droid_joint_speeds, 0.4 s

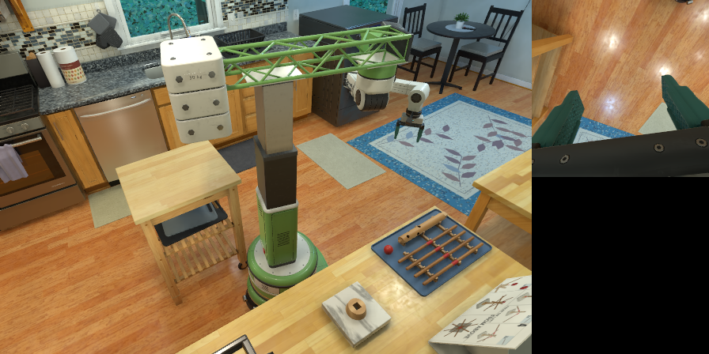R joints -79 80 98 129 -78 -90 -104, 619 73 162, -2 -2 -100, -81 59 0, 94. Torso joints 563. Base. Camera -385 -1072 1053, 18 76 -63, 96 -26 -5

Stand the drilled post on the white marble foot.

[0.63, 0.13, -0.15, -0.01, 0.14, -0.05, 0.40, 0.00, 0.002, 0.000, 0.000, 0.000]
